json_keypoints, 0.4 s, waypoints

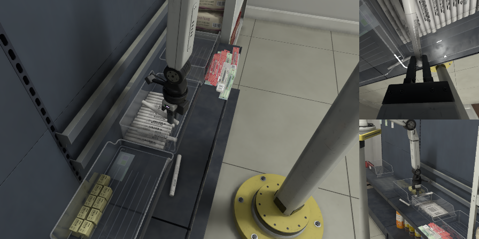R 338 -288 114, 5 -6 -100, -88 -48 -1, 12. Camera 574 198 719, -31 -58 -75, -89 46 1
{"arm": {"points": [332.3, -280.3, 234.0, 352.5, -280.2, 114.6, 324.1, -295.8, 114.2]}}

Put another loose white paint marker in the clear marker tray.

{"arm": {"points": [324.6, -300.1, 183.0, 337.2, -300.8, 63.3, 322.5, -314.4, 63.5]}}
